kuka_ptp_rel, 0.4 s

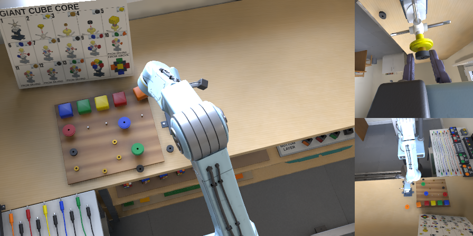R joints -15 39 -7 99 -49 61 -75, 583 -10 214, -1 -51 -86, 100 -1 0, 29. Torso joints 553. Base. Camera 82 234 1336, 36 -16 -92, -28 -96 6

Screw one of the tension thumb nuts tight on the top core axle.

PTP_REL {A1 0.37, A2 1.05, A3 0.08, A4 -2.18, A5 0.12, A6 1.05, A7 -1.29}
GRIP(28.1)
